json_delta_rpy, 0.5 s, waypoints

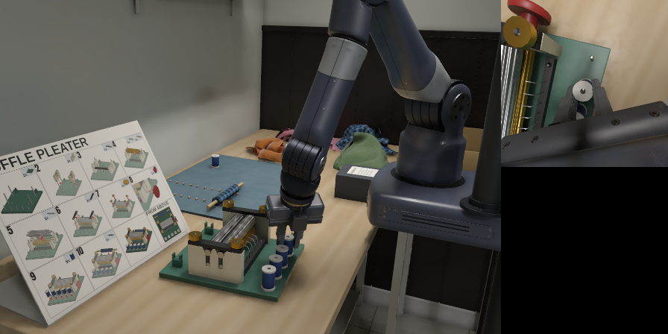R 307 258 49, 20 -27 -94, -81 -59 0, 24. Base. Camera 5 1119 510, 40 -87 -31, -91 -42 2

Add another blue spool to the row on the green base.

{"arm": {"position": {"x": 0.6, "y": 0.2, "z": -5.1}, "rotation": {"roll": 0.1, "pitch": 0.0, "yaw": 0.0}, "grip": 0.34}, "base": {"forward": 0.0, "left": -0.2, "turn_left": 0.0}}
